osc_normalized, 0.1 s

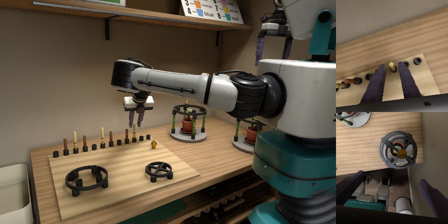R 440 -160 431, 0 0 -100, 0 -100 0, 128. L 628 422 109, 50 5 -87, 9 -100 0, 30. Base. Camera -413 571 483, 92 -28 -28, -28 -96 5

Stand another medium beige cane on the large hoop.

[0.000, 0.000, 0.000, 0.000, 0.000, 0.000, -1.00, 0.018, -0.001, -0.034, 0.000, 0.000, 0.000, 0.53, 0.000, 0.000, 0.000]
